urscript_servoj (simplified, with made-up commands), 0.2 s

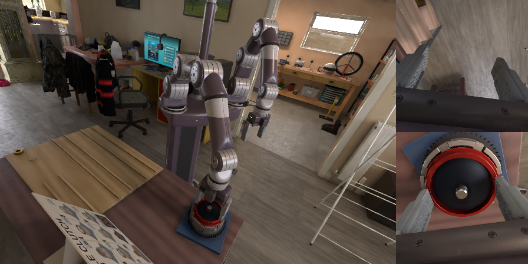R joints 3 43 28 72 0 37 60, 521 -210 105, -1 0 -100, 88 47 -1, 92. L joints -16 3 25 121 0 32 17, 333 108 238, 0 0 -100, 0 100 0, 94. Torso joints 788. Base. Camera 841 -518 665, -73 46 -51, 45 88 15
right: servoj([0.0447, 0.7555, 0.4906, 1.2489, -0.0035, 0.6528, 1.0414])
right: rq_move(6)
left: servoj([-0.2878, 0.0454, 0.4355, 2.1076, -0.0021, 0.5536, 0.2895])
left: rq_move(0)
set_torso([0.788])
set_base([0.000, 0.000, 0.0000])

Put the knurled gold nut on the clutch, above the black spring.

right: servoj([0.0592, 0.7036, 0.4881, 1.2818, -0.0030, 0.6741, 1.0264])
right: rq_move(91)
left: servoj([-0.2884, 0.0445, 0.4356, 2.1084, -0.0023, 0.5534, 0.2903])
set_base([0.000, 0.000, 0.0001])
